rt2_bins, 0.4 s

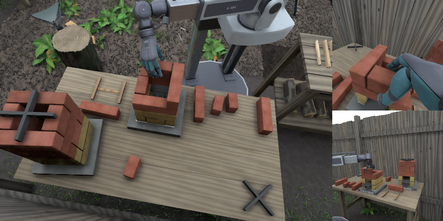R 278 -530 290, 21 40 -89, 94 -35 7, 79, tips 10 1 122, 21 94 122, 4 95 123, -12 95 120, -28 94 102. Base. Camera 825 -642 990, -42 12 -90, 19 98 4

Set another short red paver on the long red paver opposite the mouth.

0 128 128 155 128 128 128 70 130 134 128 128 123 128 128 125 128 128 126 128 128 127 129 128 128 128
